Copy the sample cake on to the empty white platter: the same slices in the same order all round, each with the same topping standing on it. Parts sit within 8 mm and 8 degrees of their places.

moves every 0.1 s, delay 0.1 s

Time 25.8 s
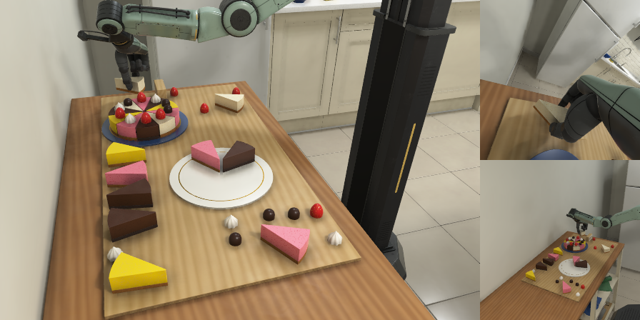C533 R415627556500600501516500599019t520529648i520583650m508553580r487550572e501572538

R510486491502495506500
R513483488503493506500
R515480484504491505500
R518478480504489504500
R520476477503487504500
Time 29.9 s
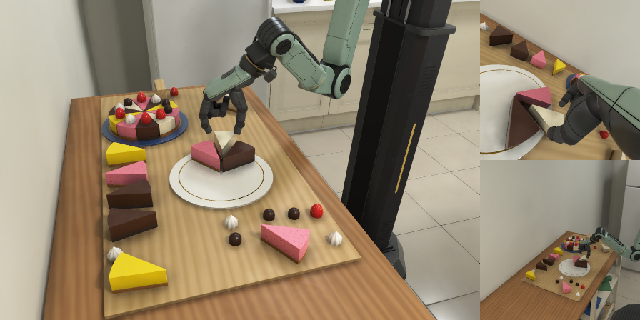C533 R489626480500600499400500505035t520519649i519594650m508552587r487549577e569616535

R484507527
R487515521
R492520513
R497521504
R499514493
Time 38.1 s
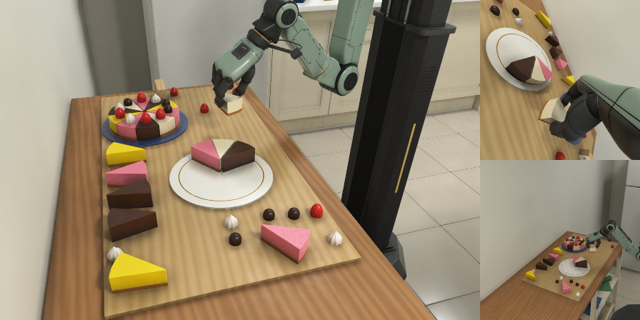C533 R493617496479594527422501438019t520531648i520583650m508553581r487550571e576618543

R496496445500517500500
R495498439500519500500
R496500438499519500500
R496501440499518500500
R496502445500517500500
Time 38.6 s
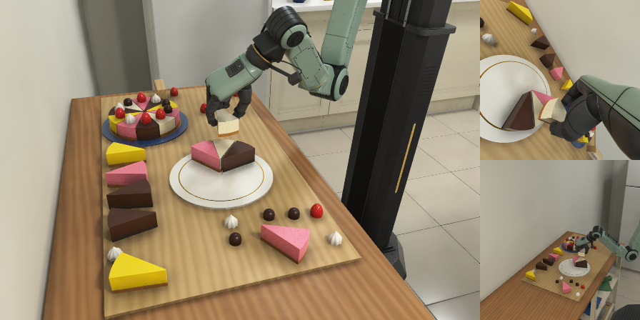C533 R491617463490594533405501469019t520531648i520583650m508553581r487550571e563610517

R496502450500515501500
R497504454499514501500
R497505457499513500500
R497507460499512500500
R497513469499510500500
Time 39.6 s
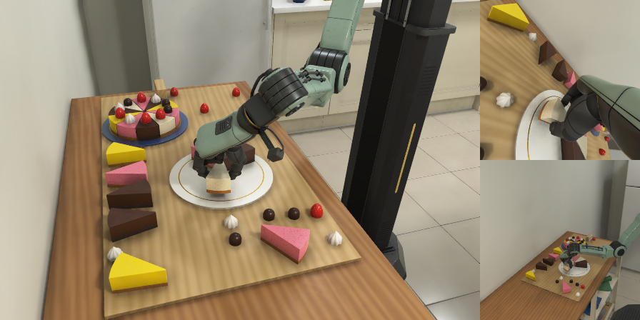C533 R490633431502594535400501504019t520531648i520583649m508553581r487550571e556593490

R500509501
R500503501500500501500
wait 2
R500501500t501503500m500500499
R500502500t500501500i500499500
Rt500499500i500501500m500500501
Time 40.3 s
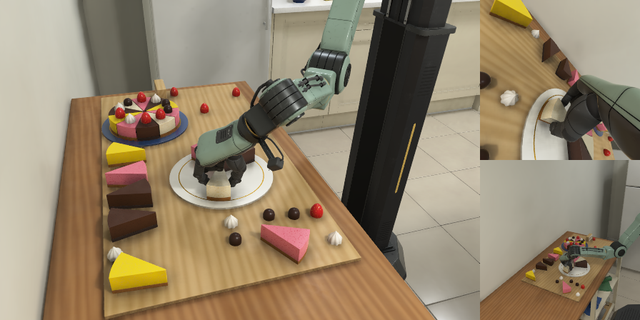C533 R490635431501594534400500504019t520530649i520583649m508553580r487550571e556594491

Rm500500501
R500499500t500499500i500501500
R500495500i500501500
R500484500t500498500i500502500
R499474499500499500500t501492500i500506500m500500502r500500502
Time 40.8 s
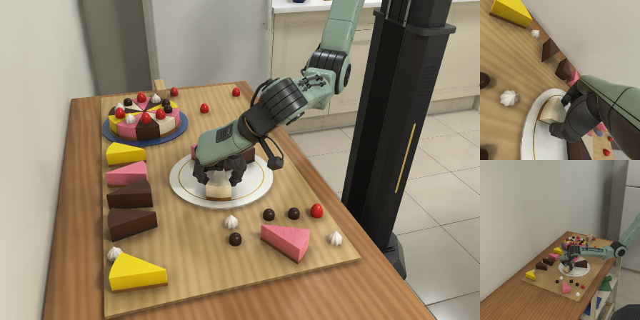C533 R490632431501594534400500504022t519528649i520586650m508553581r487550571e556593490

R495472490501494500500t501489500i500508500m500499505r500499505
R490474479503487500500t500492500m500499506r500499506
R483471466506478500500m500500505r500499505
R479467457507471501500m500500504r500500503
R477463452507468502500r500500502
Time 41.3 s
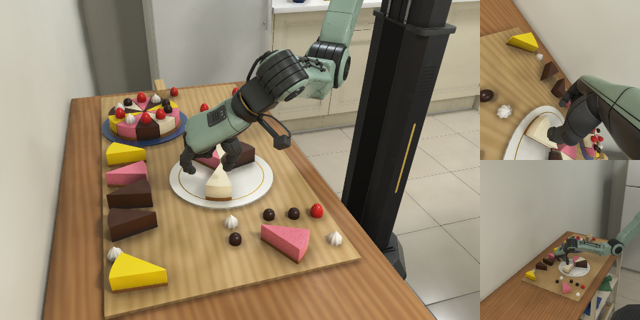C533 R482616417489591540404501473035t520519649i520594650m508553588r487549578e552584481

R477462452506467503500
R476462452505466504500
R476463453504466505500
R476464453503466506500
R475464453503466507500
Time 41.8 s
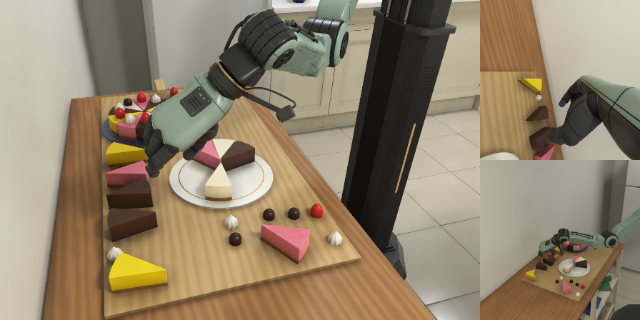C533 R468595390458584534439502421035t519519649i520594650m508552589r487549579e545566471

R475464455502466507500
R477466458501468507500
R481474467499475506500
R486482477499482504500
R492491488499490502500
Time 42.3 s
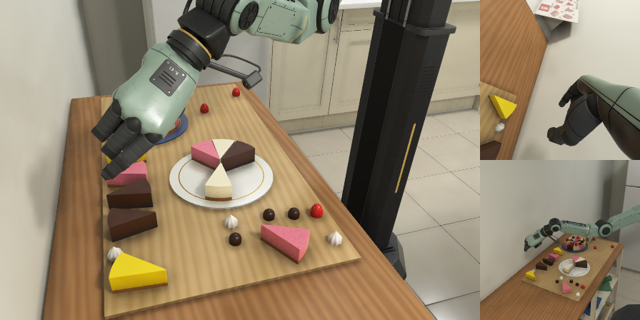C533 R456579369437577511485502401035t519519649i520594650m508552589r487549579e536546467

hold
hold
hold
hold
R500503500
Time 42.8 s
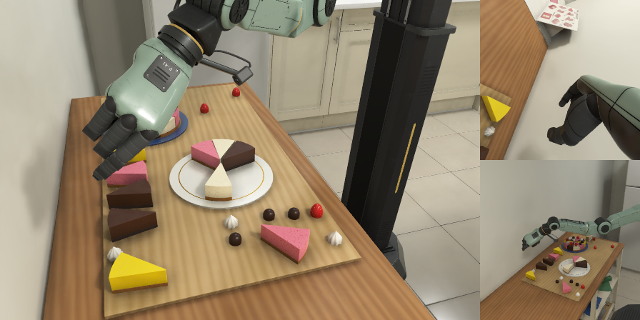C533 R455578368436577508488500401035t519519649i520594650m508552589r487549579e535545467

R500508500e500509500
R500513500e500516500
R500518500e500520500
R500521500e500521501
R500527501e500523501
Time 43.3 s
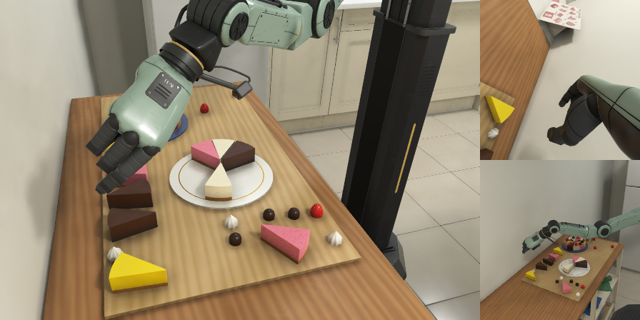C533 R455587368436577508488500401035t519519649i520594650m508552589r487549579e535554467

R500525500e500522501
R500521500e500521500
R500519500e500521500
R500522500e500522500
R500522500e500522500
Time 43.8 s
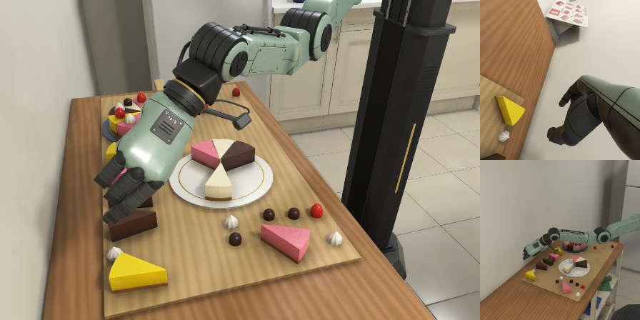C533 R455600368436577508488500401035t519519649i520594650m508552589r487549579e535566467

R500521500e500522500
R500522500e500522501
R500522501e500522501
R500519501e500520500
R500518500e500519500
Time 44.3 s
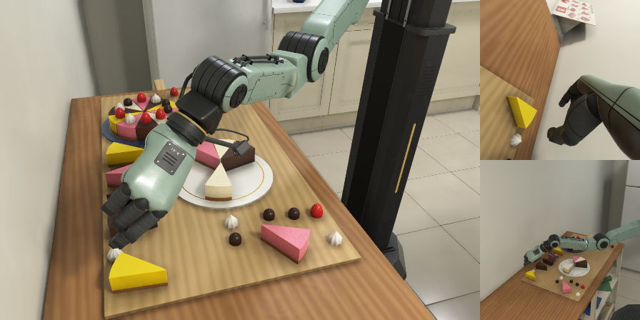C533 R455612368436577508488500401035t519519649i520594650m508552589r487549579e535578467

R500520500e500520500
R500520500e500521500
R500520500e500521500
R500520500e500521500
R500519500e500521500
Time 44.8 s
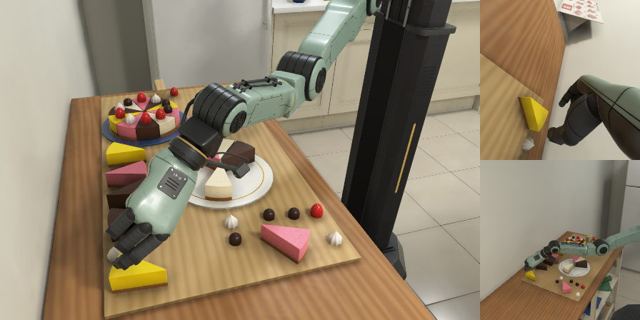C533 R455623368436577508488500401035t519519649i520594650m508552589r487549579e535589467

R500515500e499519500
R500509500e499512500
R500504500
hold
hold
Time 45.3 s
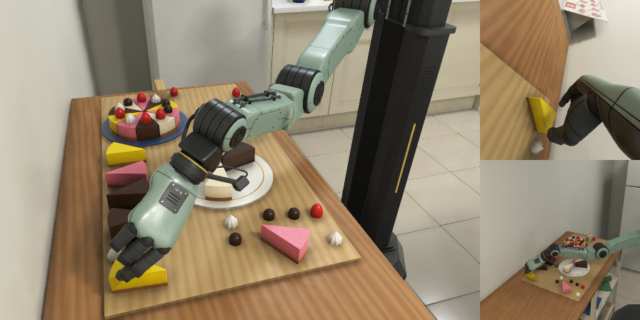C533 R455628368436577508488500401035t519519649i520594650m508552589r487549579e535595467

hold
R500511501t500501500i500499500
R500519501t500505500i500496500
R500520501
R500515500t500505500i500496500
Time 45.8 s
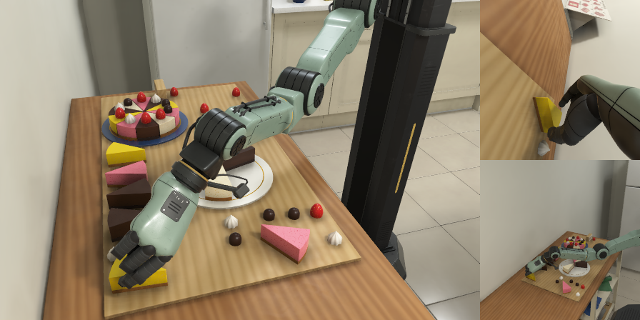C533 R455634368436577508488500401030t519522649i520591650m508552589r487549579e535597467

R500511501t500504500i500496500
R500506501t500504500i500496500
R500502500t500504500i500496500
Rt500504500i500496500
Rt500504500i500496500
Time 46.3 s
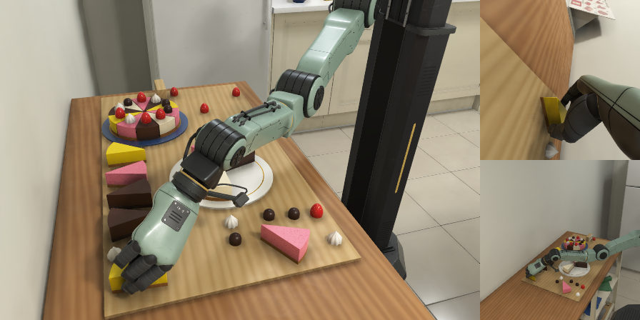C533 R455637368436577508488500401023t520527649i520586650m508552589r487549579e536598468

Rt500501500i499500500
Rt500504499i500497499m500500498r500500499
Ri500496499m500499496r500500496
Rt500506499i501495499
Rm500500496r500500496
Rm500500496r500500497
Rt500504499r500501497
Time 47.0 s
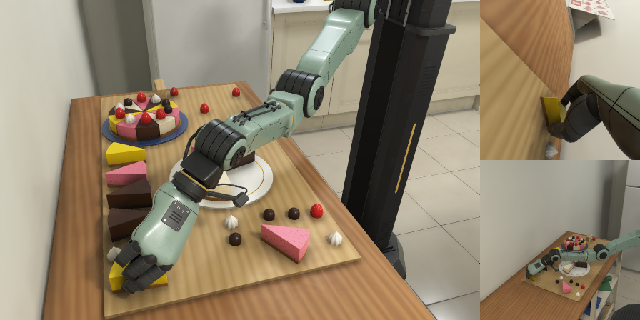C533 R455637368436577508488500401020t520529649i520585649m508552584r487549574e536598468

R500497500m500500497r500501497
R500492500
R500486500
R500483501m500501499
R500483501
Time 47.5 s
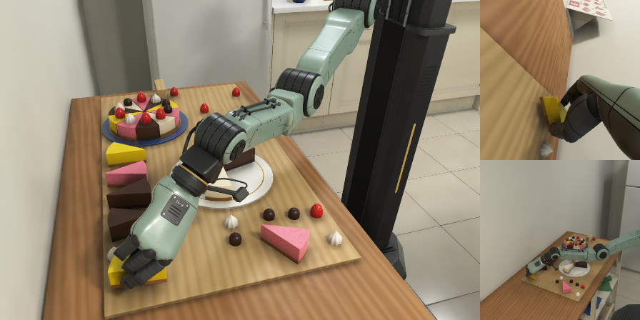C533 R455632368436577508488500401020t520529648i520585649m508552581r487550571e535597467

R500484500
R500490500
hold
hold
R500499500
hold
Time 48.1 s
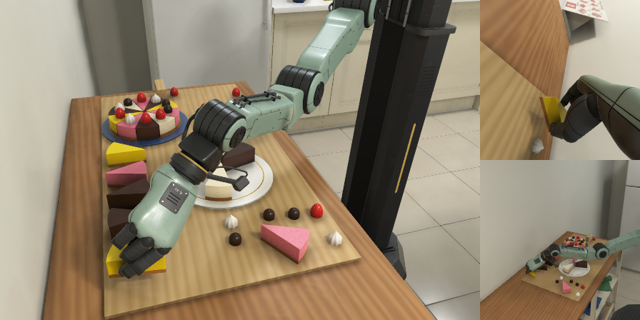C533 R455628368436577508488500401020t520529648i520584649m508553580r487550571e535595467

R500496500
R500490500e500492500
R500483501e500485500
R501478501e500480501
R501475501e500478500
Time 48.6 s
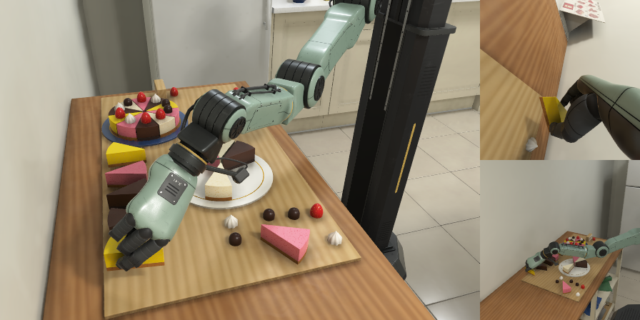C533 R455621368436577508488500401020t520529648i520584649m508553580r487550571e535589467

R500477500e499478500
R500480500e499480500
R500481500e500481500
R500481500e500482500
R501483501e500484501
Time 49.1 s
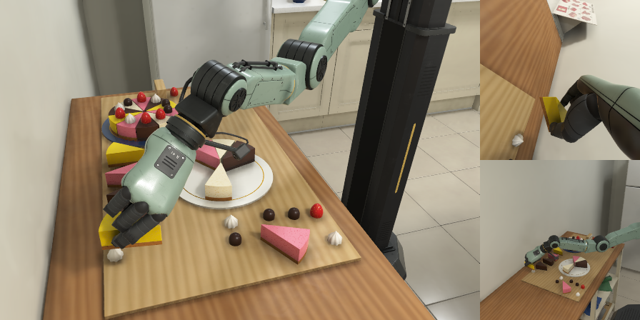C533 R455610368436577508488500401020t520530648i520584649m508553580r487550571e535578467

R501481501e500482501
R500480500e500479500
R500478500e499479500
R500480500e500481500
R500482500e500483500
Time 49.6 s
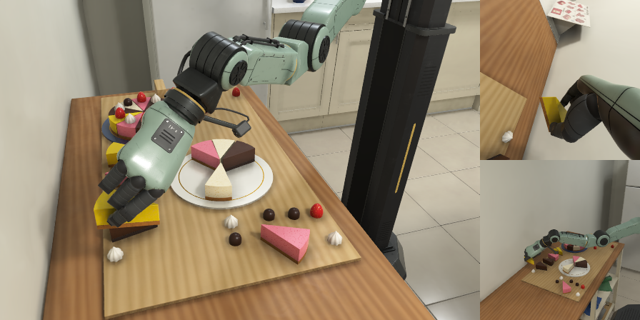C533 R455599368436577508488500401020t520530648i520584649m508553580r487550571e535568467

R500484501e500484501
R500482501e500482501
R500484500e500481501
R500489500e500486501
Re500494501
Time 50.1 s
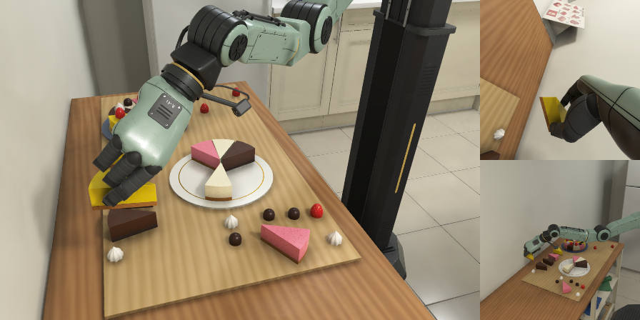C533 R455591368436577508488500401020t520530648i520584649m508553580r487550571e535558467

hold
hold
hold
hold
R503502504499496500500
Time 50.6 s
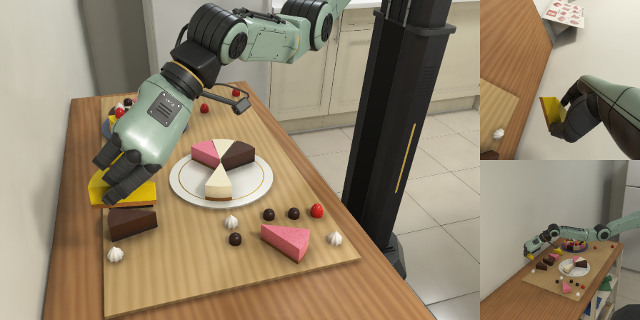C533 R455591368436577508488500401020t520530648i520584649m508553580r487550571e535558467

R506508508500491500500
R509516514500485499500
R511520518500480499500
R512525521500477500500
R513526522500475500500
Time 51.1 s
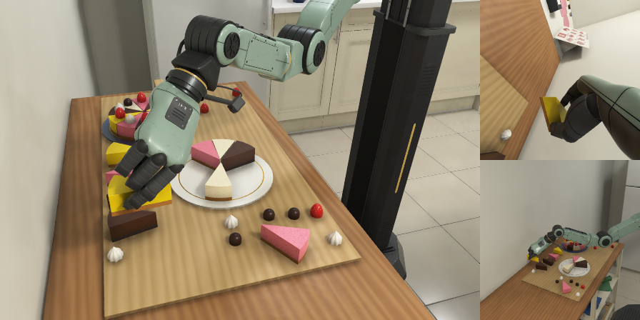C533 R461600375437576488519500402020t520530648i520584649m508553580r487550571e534579478

R514528522500474500500
R513529523500474499500
R513529523500474499500i500496500
R513529523500473499500
R513530523500472499500
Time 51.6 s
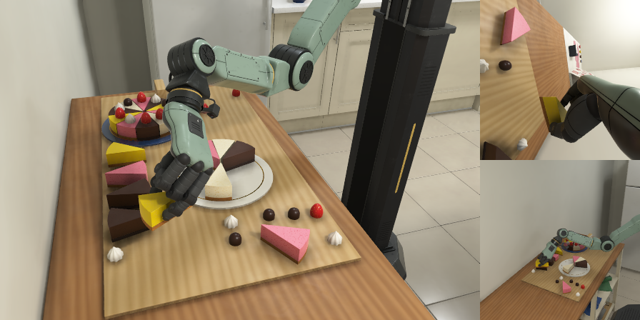C533 R469615386450576459563500423020t520530648i520584650m508553580r487550571e531592491

R513530523500472499500t500504499
R513531522501473499500t500504500i501496499
R513530521501474499500
R511525518500478499500
R508520513500483499500
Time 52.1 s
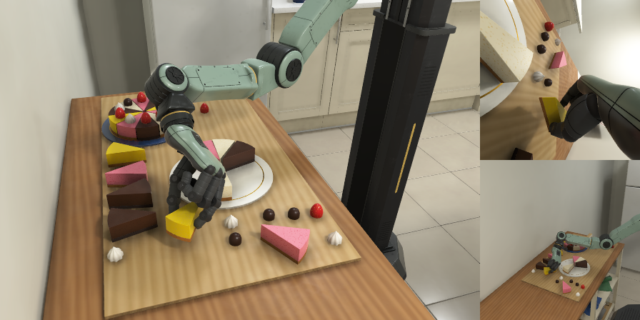C533 R477631396475576440592500461019t520530649i520583650m508553580r487550571e525590496

R504515507500491499500
R501512503
R501507501501499500500
hold
R500499500
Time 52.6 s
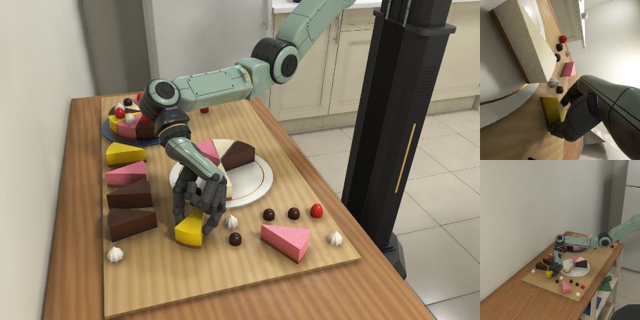C533 R478637398480576438595500469019t520530649i520583650m508553580r487550571e523588496

hold
R500500500
Rt500501500i500499500
R500501500t500499500i500501500
hold
Rt500499500i500501500
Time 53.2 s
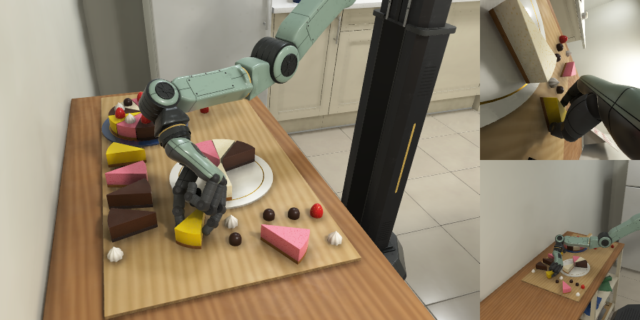C533 R478637398480576438595500469021t520528649i520584650m508553580r487550571e523588496

R500498500t500499500i500501500
R500495500t500497500i500503500
R500484500t500492500i500508500m500500503r500499502
R500474501500502500500t500491500i500510500m500500506r500499505
R501475500502510499500i499507500m500500507r500499506
R503484499504518498500i499502500m500500506r500500506
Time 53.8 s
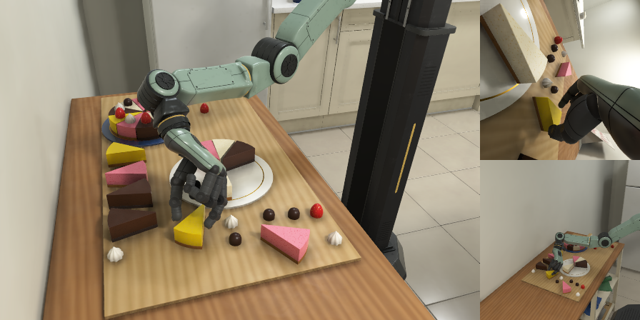C533 R478629398478577440594500466033t520521649i520593650m508553584r487549575e525590497

R503491497505523497500
R502494497505526496500r500500502
R502496497504527496500
R502497498504528496500
R502497497504528496500
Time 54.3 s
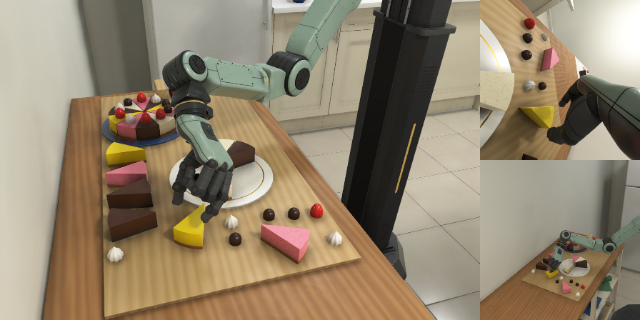C533 R478625398461584462568499427036t520518649i519594650m508553589r487549579e535600498

R501497497503528495500
R501498497502527495500m499500501
R500499497502527495500
R500498498502528494500
R500498498501528494500
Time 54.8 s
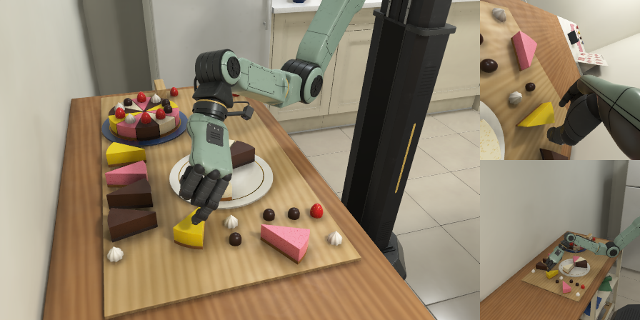C533 R478624397457590490522499402036t520518649i519594650m508553590r487549579e542602495

R500498497501528494500
R499498497500528494500
R499499498499528494500
R499500499499528494500
R498499499498529495500
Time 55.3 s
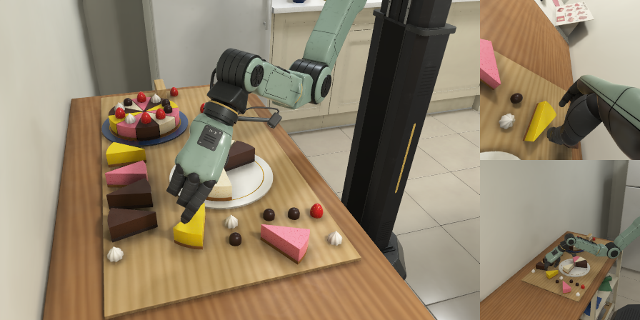C533 R478624397469595510468500405036t520518649i519594650m507553590r487549579e545599488

R499499499497529495500
R499500499497529495500
R499500499496530495500
R499501500495530496500
R498500501495530496500
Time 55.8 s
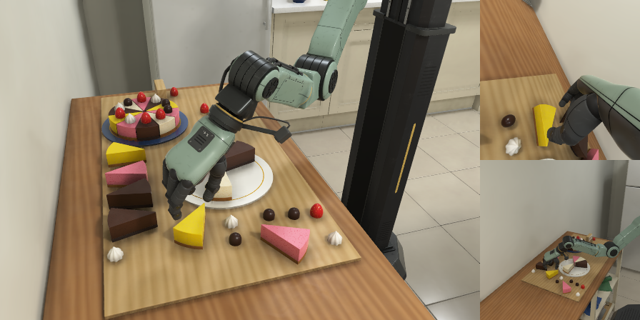C533 R478624397487598516422500438036t520518649i519594650m507553590r487549579e547592481

R499500500495530497500
R499501500494530498500
R500502501494529499500
R500502501494529499500
R500503501494528499500
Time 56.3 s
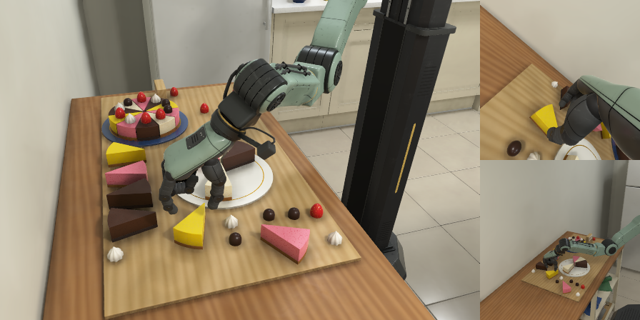C533 R478625397499600509401500485036t520518649i519594650m507553590r487549579e547586476

R500503501495526500500
R500504501496521501500
R500504501497515501500
R500503501
R500501500500502500500
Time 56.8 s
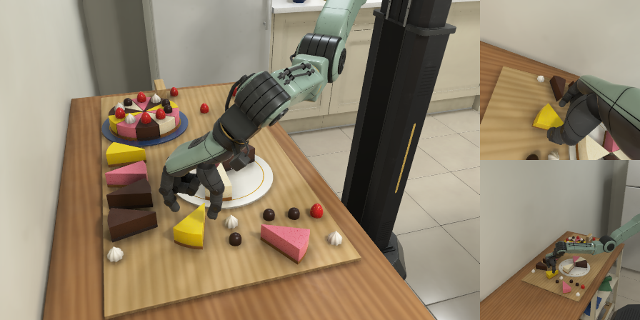C533 R478627397500600499404501530036t520518649i519594650m507553590r487549579e546577470

hold
hold
R500510500t500502500i500498500
R500519500t500505500i500495500
R500520500
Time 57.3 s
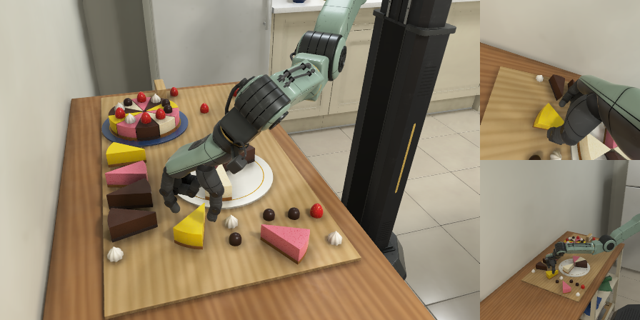C533 R478630397500600500405501530035t520519649i519593650m507553590r487549579e546576470

R500515499t500505500i500495500
R500510500t500504500i500496500
R500505500t500504500i500496500
Rt500504500i500496500
R500500500t499505500i500496500
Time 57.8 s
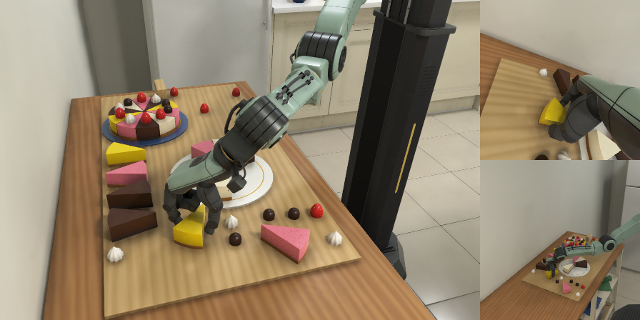C533 R478636397500600500405501530025t520526649i520587650m507552590r487549579e546576470

Rt499505500i499500500
Rt500501500i500499500
Rt500504499i500495499m500500498r500500498
Rt501503499m501500496r500500496
Rt500504499i500493499
R500500500m500500496r500500496
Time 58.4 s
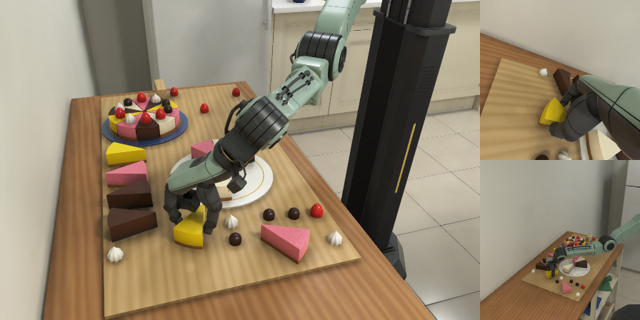C533 R478636397500600500405501530021t520529649i520585650m508553587r487549577e546576470

Rt501505499m500500496
R500499500i501496499m500500496r500501497
R500496500m500500497
R500492500t500505499m500500498r500501498
R500487500
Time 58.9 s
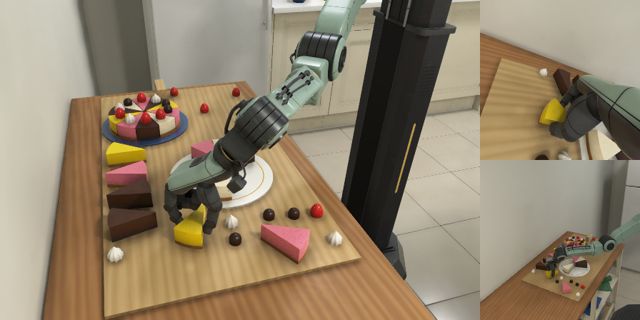C533 R478635397500600500405501530020t520529649i520584650m508553581r487550572e546576470

R500484501
R500482500
R500484501
R500490500
hold
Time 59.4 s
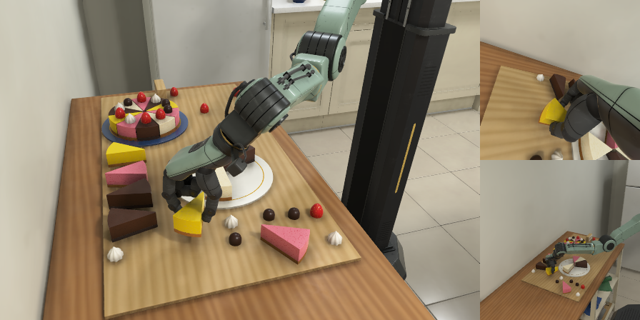C533 R478627397500600499405501530019t520530648i520584649m508553581r487550571e546576469

hold
R502493503500497500500
R504486507500494500500
R506484511500491500500
R508485513500488500500
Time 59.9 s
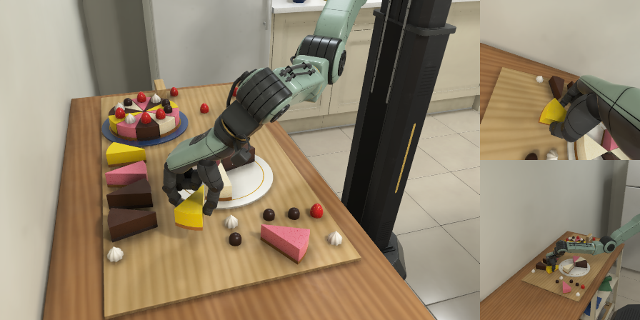C533 R479623399500600499403500524019t520530648i520584649m508553581r487550571e547583473

R509487515500486500500
R510487517501484500500
R511486519501483500500
R512488522500481500500
R514493524500478500500
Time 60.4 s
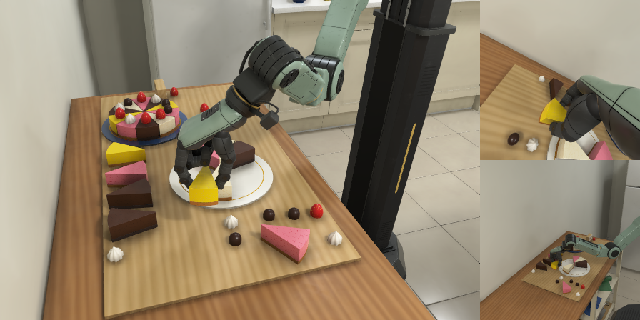C533 R485615408500600500400500494019t520530648i520584649m508553581r487550571e551598484

R515497525501476499500
R517499529501472499500
R520500533500468499500
R522501536500467499500
R522503536500466499500
